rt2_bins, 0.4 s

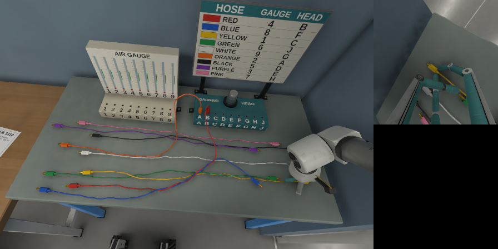R 465 -649 15, 5 -48 -88, -9 87 -48, 42, tips 0 53 154, 13 7 200, -12 7 199. Base. Camera 236 -191 692, 54 -1 -84, 7 -100 6

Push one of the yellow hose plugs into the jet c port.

0 128 128 127 128 128 128 184 128 128 128 129 132 128 126 131 128 128 128 128
